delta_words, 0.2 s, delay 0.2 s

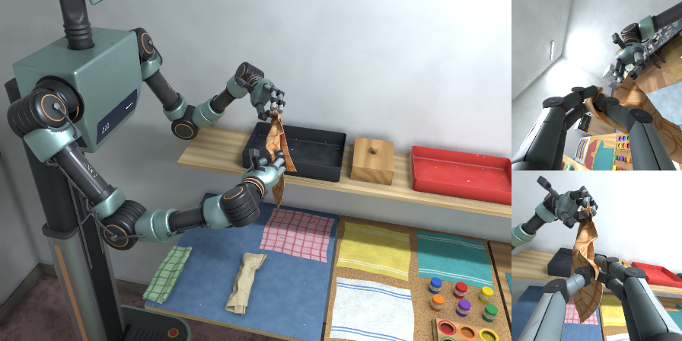R 64 638 995, 36 4 93, 90 -28 -33, 0, tips 0 -7 146, 12 4 148, -12 2 147. L 63 564 1114, 30 2 -95, -46 88 -13, 0, tips 0 5 143, 12 -7 146, -12 -7 146. Base. Camera 1975, 1 56 83, 100 -2 0

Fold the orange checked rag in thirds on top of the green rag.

R left 5 up 18 near 12 tipnear 6 ccw 1 tipright 3 open 1t500518490i500484492m500488493 L right 6 down 9 away 9 tipnear 3 cw 3 tipleft 8t500491496i500510495m500509496 B500500500
